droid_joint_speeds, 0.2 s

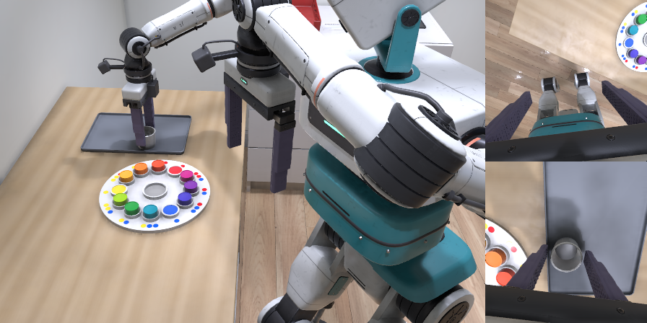R joints 39 103 -57 99 -82 72 -142, 309 -577 42, 0 0 -100, -64 -77 0, 66. L joints 121 8 -80 98 -57 99 -85, 304 -30 302, 0 0 -100, 0 -100 0, 128. Torso joints 314. Base. Camera 660 530 790, -41 -69 -59, -87 50 2

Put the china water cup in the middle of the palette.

[-0.01, -0.01, -0.01, -0.01, 0.00, -0.01, 0.00, 0.79, 0.00, 0.00, 0.00, 0.00, 0.00, 0.00, 0.00, 0.00, 0.000, 0.000, 0.000, 0.00]
